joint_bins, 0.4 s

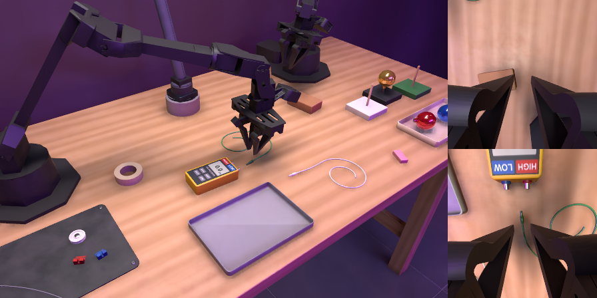R joints 60 37 69 -1 75 -22, 323 -27 45, 0 -2 -100, -99 15 -1, 23. L joints 53 -29 139 11 60 129, 168 269 119, -3 -25 -97, -99 16 -2, 24. Camera 805 -542 564, -60 53 -60, 66 75 0

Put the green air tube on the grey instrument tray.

128 131 134 128 119 120 87 128 128 128 128 128 128 91
